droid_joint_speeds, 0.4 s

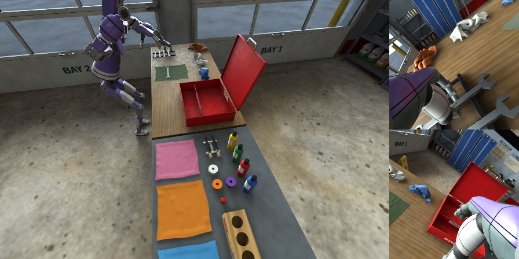R joints 32 106 35 99 104 -90 17, 410 -413 1265, 0 0 -100, 100 0 0, 96, tips 15 -12 123, 21 106 124, 4 106 125, -13 107 122. L joints 101 80 -92 117 49 -49 54, 486 332 882, 0 0 -100, -100 -1 0, 9, tips 16 -36 123, 21 -60 125, 4 -60 125, -12 -59 121. Torso joints 418. Base. Camera 578 -1569 1734, 6 64 -76, 99 -12 -2

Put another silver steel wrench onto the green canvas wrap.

[0.00, 0.00, 0.00, 0.00, 0.00, 0.00, 0.00, 0.00, 0.000, 0.000, 0.000, 0.000, 0.000, 0.000, 0.000, 0.000, 0.000, 0.000, 0.000, 0.000, 0.03, 0.02, 0.03, 0.03, 0.06, -0.06, -0.03, 1.00, 0.000, 0.000, 0.000, 0.000, 0.000, 0.000, 0.002, 0.003, -0.002, 0.000, 0.000, 0.000, 0.000, 0.000, 0.000, 0.000]
